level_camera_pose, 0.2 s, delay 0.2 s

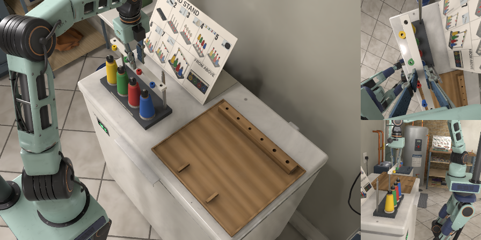R -152 939 907, 0 100 0, 78 0 63, 21. Base. Camera 1209, 0 82 58, 100 1 0
R462735477500600500578500563021 B500500500

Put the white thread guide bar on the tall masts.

R463731496500600501577500563012
